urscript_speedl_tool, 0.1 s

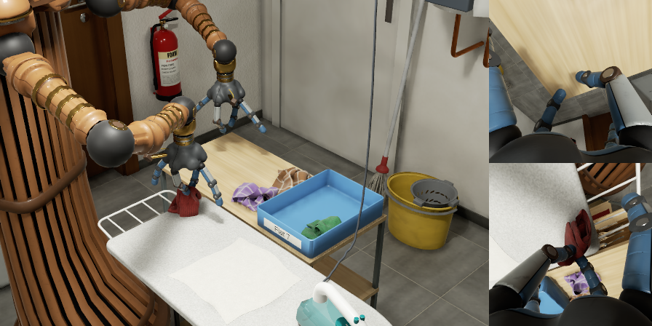R -202 1153 1749, -2 100 3, 47 -2 88, 2, tips 0 2 175, 116 0 177, -1 24 175, -116 0 177. L -86 1145 2161, 0 100 0, -50 0 -87, 34, tips 0 27 179, 146 0 157, 0 -27 179, -146 0 158. Base. Camera 2124, -1 52 86, 100 2 0

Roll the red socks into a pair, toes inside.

speedl(in_tool([-0.015, -0.029, 0.046, -0.12, -0.06, -0.11]), a=5) # right
rq_move(254) # right
set_thumb([0.000, 0.000, 0.000]) # right
set_index([0.000, 0.000, 0.000]) # right
set_middle([0.000, 0.000, 0.000]) # right
set_ring([0.000, 0.000, 0.000]) # right
speedl(in_tool([0.000, 0.000, 0.000, 0.00, 0.00, 0.00]), a=5) # left
rq_move(210) # left
set_thumb([0.000, 0.000, 0.000]) # left
set_index([0.000, 0.000, 0.000]) # left
set_middle([0.000, 0.000, 0.000]) # left
set_ring([0.000, 0.000, 0.000]) # left
set_base([0.000, 0.000, 0.00])
